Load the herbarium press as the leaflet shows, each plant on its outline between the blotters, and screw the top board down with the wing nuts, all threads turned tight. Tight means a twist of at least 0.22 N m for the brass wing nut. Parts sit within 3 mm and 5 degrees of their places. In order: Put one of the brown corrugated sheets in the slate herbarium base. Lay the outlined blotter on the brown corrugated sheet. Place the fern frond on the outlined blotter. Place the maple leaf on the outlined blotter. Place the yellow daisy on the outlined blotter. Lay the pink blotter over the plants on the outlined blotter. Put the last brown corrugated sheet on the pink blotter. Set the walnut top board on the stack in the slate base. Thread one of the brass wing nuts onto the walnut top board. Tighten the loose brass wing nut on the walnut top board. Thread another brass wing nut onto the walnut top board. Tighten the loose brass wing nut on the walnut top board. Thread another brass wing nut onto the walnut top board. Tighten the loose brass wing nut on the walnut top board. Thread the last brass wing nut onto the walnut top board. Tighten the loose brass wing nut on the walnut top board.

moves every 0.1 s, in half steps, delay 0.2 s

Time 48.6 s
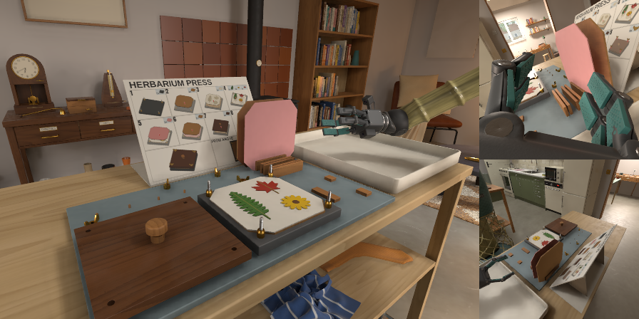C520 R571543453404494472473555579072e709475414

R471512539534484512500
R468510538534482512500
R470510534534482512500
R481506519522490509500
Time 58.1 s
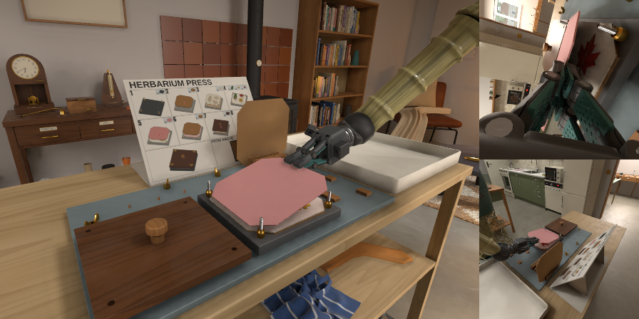C520 R534556397420523444518597514001e659454408

R499498498
hold
hold
R499498498500500500524
hold
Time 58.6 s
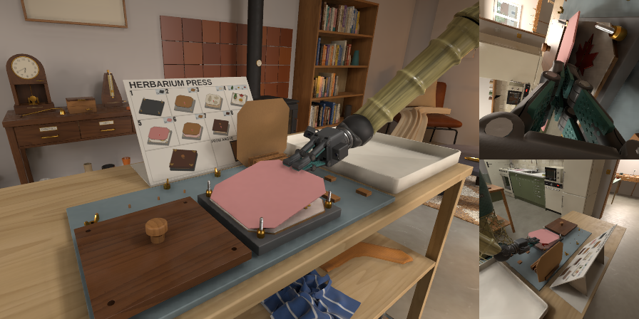C520 R533557397420523444518597514001e658455408

hold
hold
hold
hold
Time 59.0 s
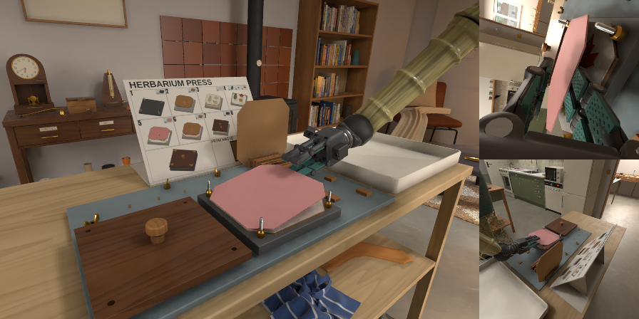C520 R533557397420523444518597514030e658455408

R502502499504500492500
R500508500510500483500
R499508498516500478500
R499510498518500474500
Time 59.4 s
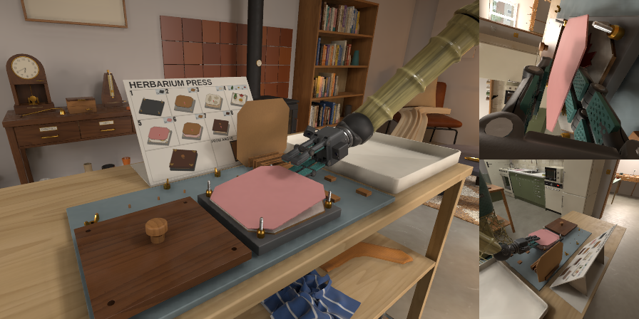C520 R533557397421528445522596516030e657454408

R500508497518500474500
R502506499518500474500
R510502507515500479500
R525498517511500485500
